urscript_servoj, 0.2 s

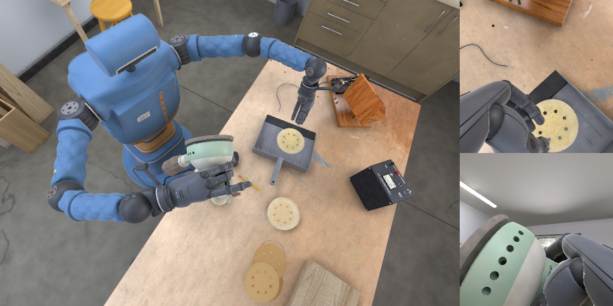R joints 114 37 -67 72 139 -33 -15, 678 -89 365, 19 88 -44, 55 27 79, 69, tips 14 -18 120, 26 75 128, 6 60 124, -21 133 108. L joints 120 41 -87 50 98 -97 117, 706 364 115, 29 -69 -66, 9 -67 74, 18, tips 17 -30 123, 25 -64 125, 6 -64 124, -14 -64 121. Torso joints 204. Camera 795 -246 919, -22 34 -91, 73 68 7
servoj([1.9964, 0.6510, -1.1726, 1.2623, 2.4263, -0.5708, -0.2629]) # right
rq_move(72) # right
set_thumb([0.014, -0.018, 0.120]) # right
set_index([0.026, 0.075, 0.128]) # right
set_middle([0.006, 0.060, 0.124]) # right
set_ring([-0.021, 0.133, 0.108]) # right
servoj([2.0953, 0.7217, -1.5155, 0.8799, 1.7053, -1.6971, 2.0356]) # left
rq_move(208) # left
set_thumb([0.017, -0.030, 0.123]) # left
set_index([0.025, -0.064, 0.125]) # left
set_middle([0.006, -0.064, 0.124]) # left
set_ring([-0.014, -0.064, 0.121]) # left
set_torso([0.204])

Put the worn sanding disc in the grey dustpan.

servoj([2.0131, 0.6509, -1.1867, 1.2543, 2.4251, -0.5810, -0.2377]) # right
rq_move(113) # right
set_thumb([0.016, -0.011, 0.122]) # right
set_index([0.025, 0.069, 0.128]) # right
set_middle([0.006, 0.050, 0.119]) # right
set_ring([-0.020, 0.133, 0.108]) # right
servoj([2.0952, 0.7240, -1.5150, 0.8846, 1.7051, -1.6961, 2.0384]) # left
set_middle([0.006, -0.063, 0.124]) # left
set_ring([-0.014, -0.065, 0.121]) # left
